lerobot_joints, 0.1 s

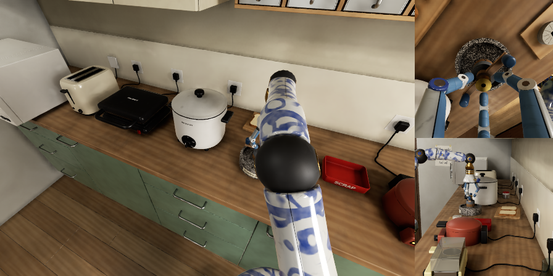R joints -50 41 -44 68 28 81 173, 553 240 128, 0 1 -100, -96 -28 0, 43, tips 0 -30 146, 26 15 147, -26 15 147. Torso joints 499. Base. Camera 13 192 628, 64 35 -69, 48 -88 0
{"j1.pos": -49.8, "j2.pos": 41.1, "j3.pos": -44.0, "j4.pos": 67.7, "j5.pos": 27.9, "j6.pos": 81.1, "j7.pos": 172.7, "grip.pos": 30, "thumb_x.pos": 0.0, "thumb_y.pos": -29.5, "thumb_z.pos": 146.4, "index_x.pos": 25.6, "index_y.pos": 14.9, "index_z.pos": 146.7, "middle_x.pos": -25.6, "middle_y.pos": 14.7, "middle_z.pos": 146.5, "t1.pos": 499.3, "forward.pos": 0.0, "left.pos": 0.0, "turn_left.pos": 0.0}

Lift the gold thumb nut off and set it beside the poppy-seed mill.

{"j1.pos": -49.9, "j2.pos": 41.2, "j3.pos": -44.1, "j4.pos": 67.4, "j5.pos": 27.9, "j6.pos": 81.3, "j7.pos": 172.6, "grip.pos": 30, "thumb_x.pos": 0.0, "thumb_y.pos": -29.0, "thumb_z.pos": 146.1, "index_x.pos": 25.3, "index_y.pos": 14.2, "index_z.pos": 146.5, "middle_x.pos": -25.4, "middle_y.pos": 14.6, "middle_z.pos": 146.5, "t1.pos": 499.3, "forward.pos": 0.0, "left.pos": 0.0, "turn_left.pos": 0.0}
